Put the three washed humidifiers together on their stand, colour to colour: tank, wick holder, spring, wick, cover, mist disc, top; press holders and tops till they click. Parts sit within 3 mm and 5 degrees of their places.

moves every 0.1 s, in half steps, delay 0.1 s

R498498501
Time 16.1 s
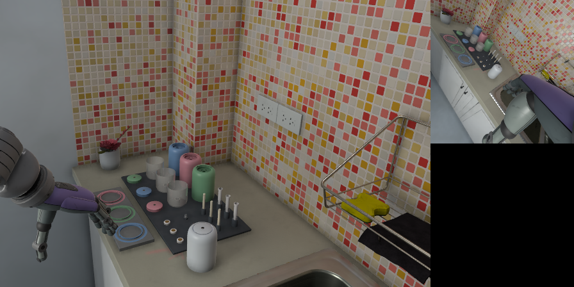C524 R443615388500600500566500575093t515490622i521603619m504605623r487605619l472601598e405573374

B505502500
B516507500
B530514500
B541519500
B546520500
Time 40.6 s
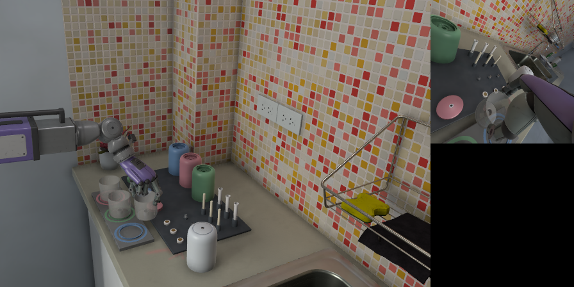C524 R451667503500600501590500457065t515507622i524586623m507586623r492528565l483531557e401615497

R462518446
R480520470
hold
hold
hold
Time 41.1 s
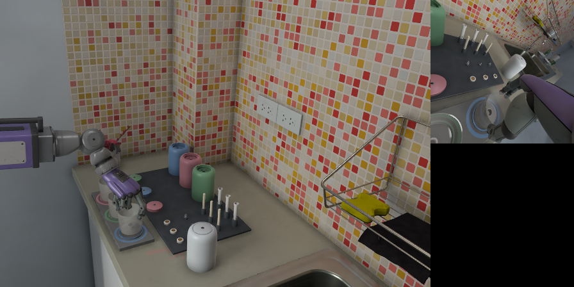C524 R445670493500600501590500457064t515507622i524586623m507586623r492528565l483531557e396617491

hold
R500506500498500501500
R502512499498500504500
R502514499t502516499m500496499r500501498l501500500
R499512498t502512499i499492500m500497499r500500498
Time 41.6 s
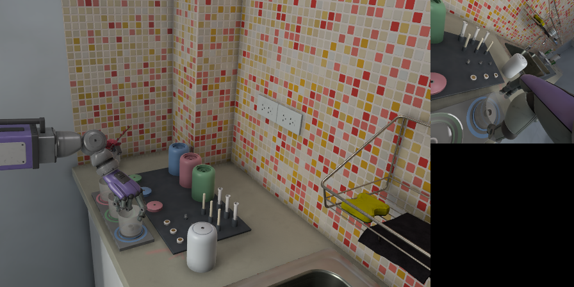C524 R445672493498600499590501457065t515506622i524586623m507586623r492529565l483531557e397619491

R499506498t501504500i500497500m500499500r500500499l501500500
Rt499500500i500501500m500500501r500500501l500500501
Rt499499500m500501500
Rt499499500m500501500
Rt500499500i500501500m500501500
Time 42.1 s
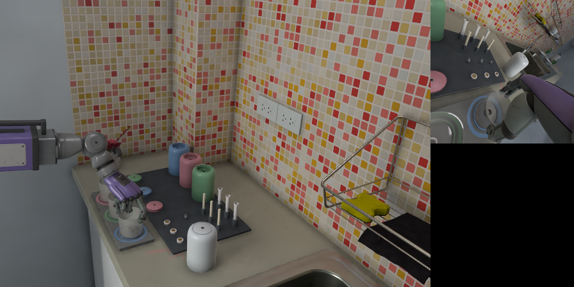C524 R445673493498600499590501457068t515505622i524588623m507588623r492529566l483531557e397619491

Rt500497500i500503500m500503500
Rt500494500i500507499m500506500r500500503l500500502
Ri500507499m500507500r499501507l500499506
Rr499501505l500501508
Rr499501503l500501505
Rr500501503l500501503
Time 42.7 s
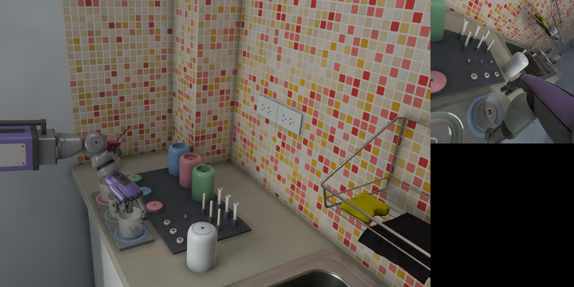C524 R445673493498600499590501457082t515499622i524595622m507595623r492530572l483531563e397619491

Rr500501503l500500502
Rr500501503l500500502
Rr500501503l500501502
Rr500501503l500501505
Rl500501505
hold
R500490500
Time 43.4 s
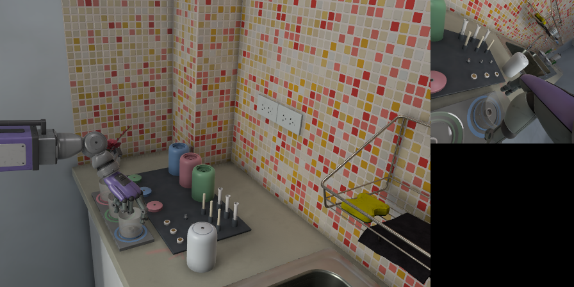C524 R445673493498600499590501457082t515498622i524596622m507596623r492532578l482532570e397619491

R500474500
R499462498
R499460498
R500468500
hold
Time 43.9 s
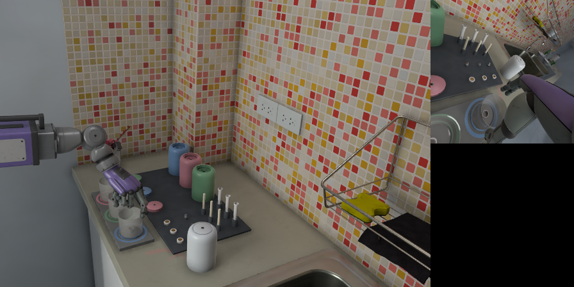C524 R445666493498600499590501457082t515498622i524596622m507596623r492532578l482532570e397613491

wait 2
Ri499500500
Ri498501500m499495500
R499498498t500497500i496504499m498478497
Rt500494500i494506498m498460487
Rt500492499i493506497m500453473
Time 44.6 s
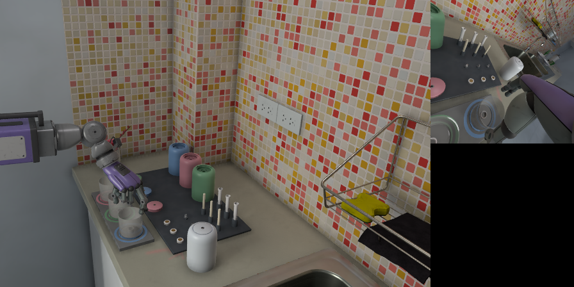C524 R445665494498600499590501457078t515497622i521598621m505582622r492532578l482532570e397613491

Rm501465473
Ri498502499
Rm501494492
Rm501496492
R503500500t500503500i500499500
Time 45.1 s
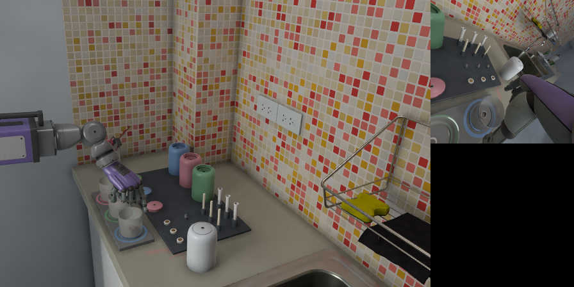C524 R445665493498600499590501457066t515490622i516603619m506539593r492532578l482532570e397613491

R517498503500498500500t501507500i500495501m500498495
R534498505500496500500t500510500i499492502
R552496509500494500500t500511500i499492502
R567496513500492500500t500511500i500494502
R578496515502490499500t500511500i500496501
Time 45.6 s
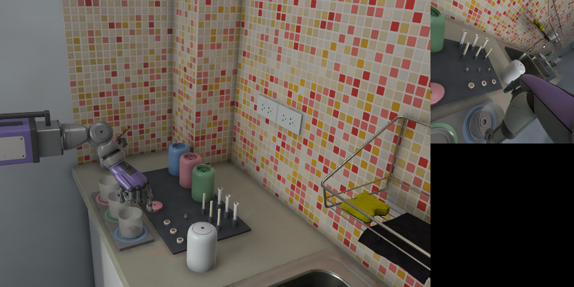C524 R453664495498600499591502460049t515502622i515595621m506537587r492532578l482532570e406613493

R582498514502490499500t500511500i500494501
R581496515502490499500i500492501
R581496515500490497500t500506500i500493501
R581496515500488497500t500504500i500492501
R579496513502488499500t500504500i500491500
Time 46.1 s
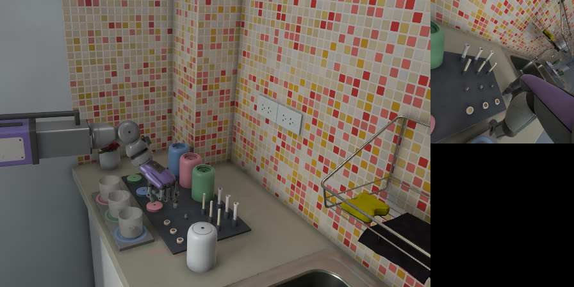C524 R473664499499600500595501468031t515515622i515585623m506536587r492532578l482532570e425612495

R581494515502490499500t500503500i500489500
R581494515500490497500t500504500i500489500
R581496515499490498500t500505500i500495500
R581496515500490497500t500506500i500497500
R581496515502490499500t500506500i500496500
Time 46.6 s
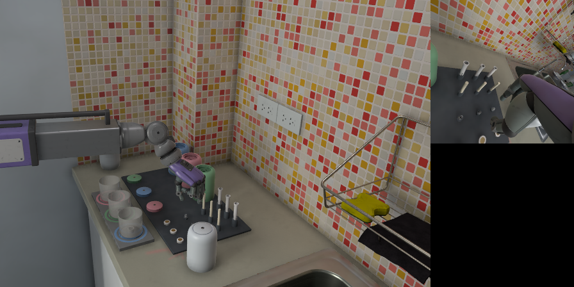C524 R494663503499600499597501477018t515521622i515572623m506536587r492532578l482532570e445612498

R579494513502490499500t500503500i500497500
R581494515502490499500t500503500i500497500
R581494515500488497500t500504499i500496499m500500499r500499499l500501500
R575496514500490497500t500501500i499500500m500499500
R568498512500492497500t500501500i500499500m500499500
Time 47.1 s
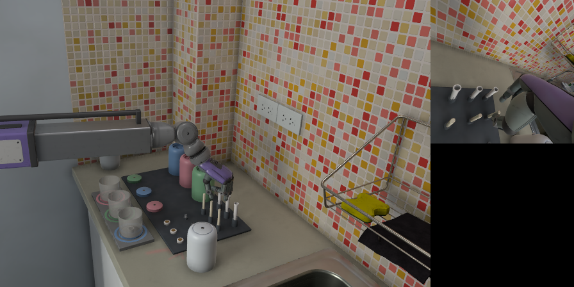C524 R514662507499600500599501486009t515527622i515567622m506536586r492531578l482532570e465611500

R549508509502494499500t501506499i501495500m500499498r500499498l501500499
R528516504t500499500i500501500m500501500r499500500l500500501
R510512500t500499500i500502500
R500504500
hold
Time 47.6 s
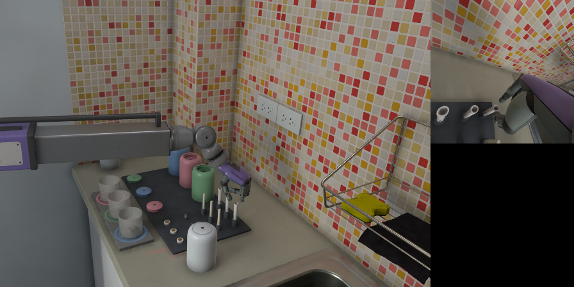C524 R524665509499600500599501490009t515528621i515567623m506537586r491531578l481532570e472614500

R497498500
Rr501500499
hold
hold
hold
R497496500
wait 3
R498512497
R498526497499498498500t500501500i500501500
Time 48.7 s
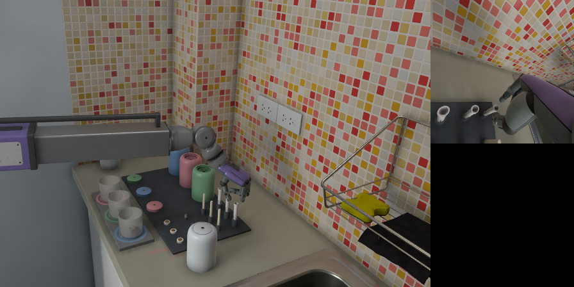C524 R524665509500600501599500490010t515527622i515568623m506537587r492531578l482532571e472614500

R499534498t500504500i500498500
R498530501
R497518500t500504501
Rt500503501i500497500
Rt500504500i500497499
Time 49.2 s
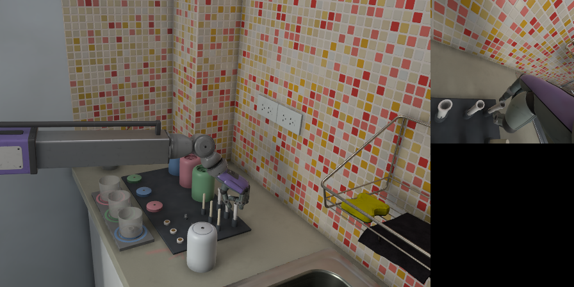C524 R523672509500600500600500490005t515531622i515566623m506537587r492531578l482532571e471620500

Rt499505500i500497500
Rt499505500
Rt500504500i500501500
Rt500505500i500499500
Rt500505499i500496499
